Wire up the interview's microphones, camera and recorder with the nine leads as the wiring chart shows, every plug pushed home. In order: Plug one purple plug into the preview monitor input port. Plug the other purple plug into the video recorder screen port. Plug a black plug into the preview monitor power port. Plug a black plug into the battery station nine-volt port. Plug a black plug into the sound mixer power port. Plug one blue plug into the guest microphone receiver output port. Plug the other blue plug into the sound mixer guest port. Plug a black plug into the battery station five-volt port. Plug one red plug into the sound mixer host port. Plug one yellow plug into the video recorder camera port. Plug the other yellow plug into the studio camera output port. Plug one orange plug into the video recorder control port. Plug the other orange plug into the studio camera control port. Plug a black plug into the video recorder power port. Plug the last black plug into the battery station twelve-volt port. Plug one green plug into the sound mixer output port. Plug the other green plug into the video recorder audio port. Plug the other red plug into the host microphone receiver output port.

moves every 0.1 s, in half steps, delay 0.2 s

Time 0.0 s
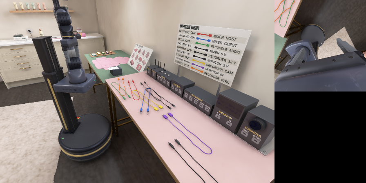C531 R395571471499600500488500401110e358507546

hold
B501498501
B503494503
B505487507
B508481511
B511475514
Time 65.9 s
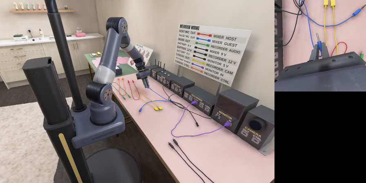C531 R520634494533591474439500421013e472523457

R507498578503438499500
R506498577503440499500
R503500578500440500500
R503502578500440500500
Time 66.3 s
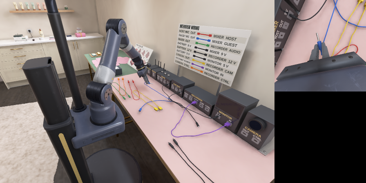C531 R522634511542590492482500402013e471525461

R505506579502438501500
R512510578503440499500
R530524574503452499500
R547534562502470501500
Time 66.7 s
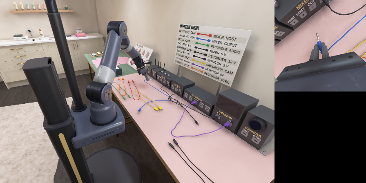C531 R523636529541590511527499404013e473529465

R550532543502484501500
R536522525
R518510509
hold
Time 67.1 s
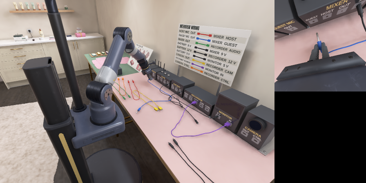C531 R532642541538590520546500411013e480538472

hold
hold
hold
hold
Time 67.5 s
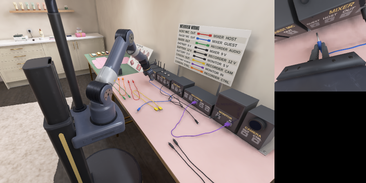C531 R534643542538590520546500411013e480538472

hold
R499496497
hold
hold
hold
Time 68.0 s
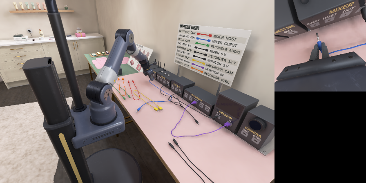C531 R534643542538590520546500411013e480538472

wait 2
R482494513
R467490530500498500500
R454488542500496500500
R449488548500494500500
R447486551500492500500
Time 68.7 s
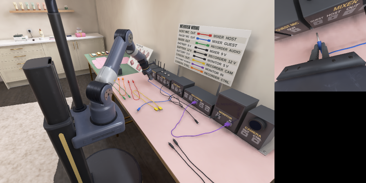C531 R529642546538590520547500412013e477539474

R447486551502492501500
R445486551502492501500
R446486549502494501500
R448486550502494501500
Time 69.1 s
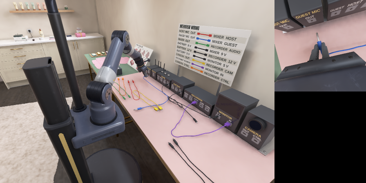C531 R518640558537590522552500414013e471541479

R448486550500492500500
R448486550500492500500
R447486551502492501500
R447486551502492501500
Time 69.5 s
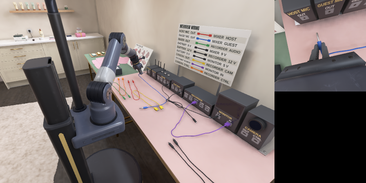C531 R507637569535591524556500417013e466545483

R449488548500494500500
R456490538500496500500
R466490532
R480494517
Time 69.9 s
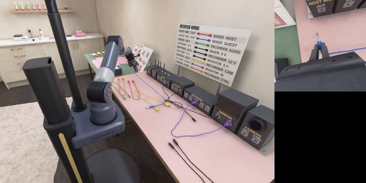C531 R496635580534591525560500420013e461551488

R494496504
hold
hold
hold
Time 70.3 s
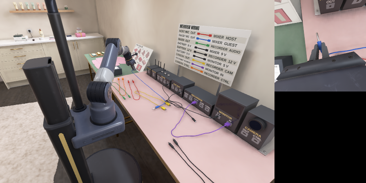C531 R492634584534591526561500420013e460553489

hold
hold
R503498495
R514502482500502500500
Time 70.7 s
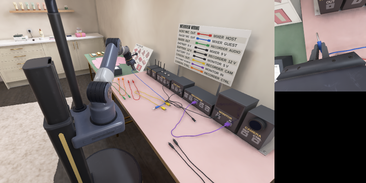C531 R492634584534591526561500420013e460553489

R526504466500504500500
R543508446500508500500
R558510431500514500500
R572516425500518500500
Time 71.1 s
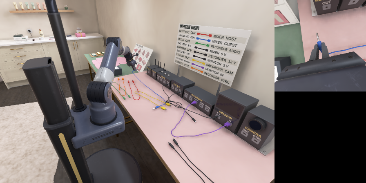C531 R496635579534591525559500419013e462548486

R579520428500518500500
R583524443500514500500
R579522464501510498500
R561520482
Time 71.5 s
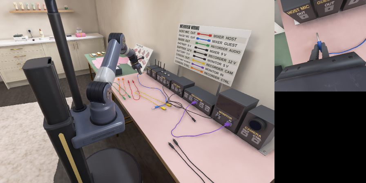C531 R512639564537591521549500413013e470544481

R543512495
R521506497
hold
hold
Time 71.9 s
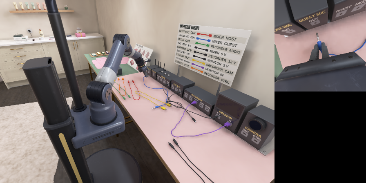C531 R524643560538590520546500411013e475547481

R508496502
R518496505
R521498506
R521498508
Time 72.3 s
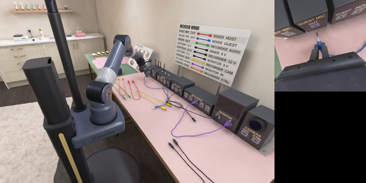C531 R526643561538590520546500411013e476548482

R519498507
R519496507
R519496507
R519498507
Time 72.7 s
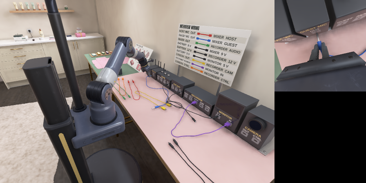C531 R531643563538590520546500411013e479551483

R519498507
R521498508
R522498509
R521498508
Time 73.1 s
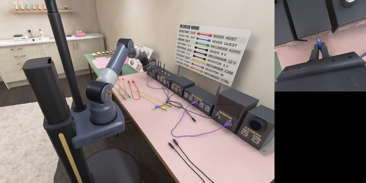C531 R534643565538591519546500411013e481554484

R521498508
R517498506
hold
hold
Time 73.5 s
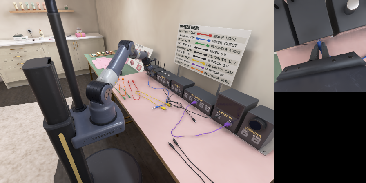C531 R537643567537591519546500411013e482557485

hold
R501498498
R496498495
R494498495
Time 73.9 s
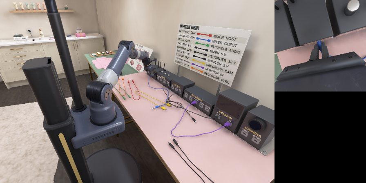C531 R537643567538591519546500411013e482557485

hold
hold
R499496497500500500500
hold
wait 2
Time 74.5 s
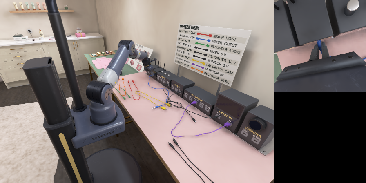C531 R537643567538590520546500411013e482556485

R499498497
hold
hold
hold
R499498497500500500517
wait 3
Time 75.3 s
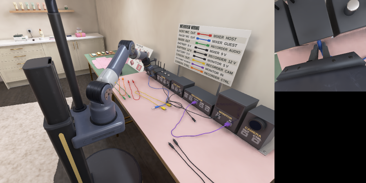C531 R537643566538590520546500411025e482556485

R497494496
R490484493
R483472485
R481458468
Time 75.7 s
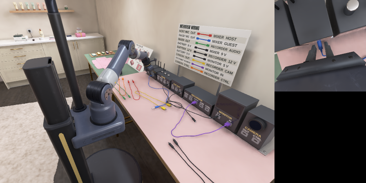C531 R536642566538590520546500411030e481555484

R483452446499502502500
R495460417498512504500
R508472392497524505500
R516486380496536507500
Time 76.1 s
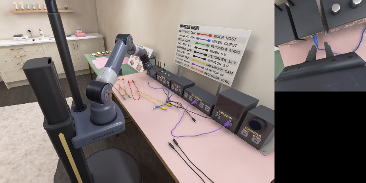C531 R533633555538591518543500410030e479542476

R521496376498546508500
R523500375497552510500
R525500376497554510500
R523502375499554511500
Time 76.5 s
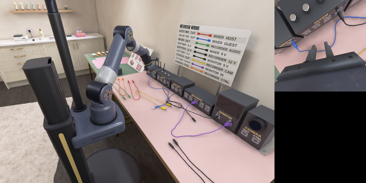C531 R537632529536593505513501401030e480531465

R523502377501552512500
R522500379501552512500
R523500377502552510500
R522500379503550508500
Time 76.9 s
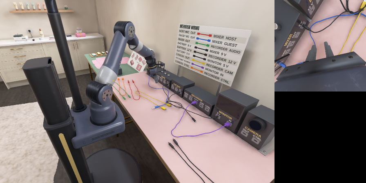C531 R542633502528596493473501404030e483525454

R521500380503552508500
R520500382504552509500
R521500380504552509500
R521500380505550507500
